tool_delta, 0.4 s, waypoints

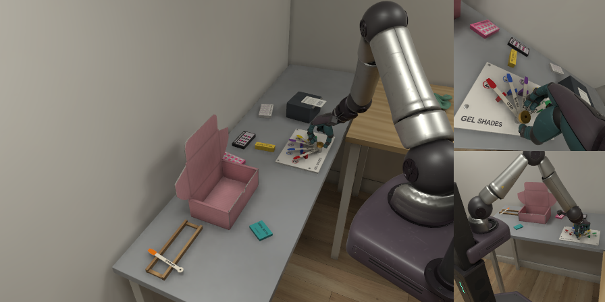R 301 791 1109, 0 100 1, -71 0 70, 35, tips 15 22 124, 24 72 125, 6 72 125, -10 40 66, -21 39 60. Base. Camera 840, -3 59 81, 100 5 0

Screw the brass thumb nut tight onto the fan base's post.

R499496504501502435501t500499500m500501500r500500500l500500499 B500500500
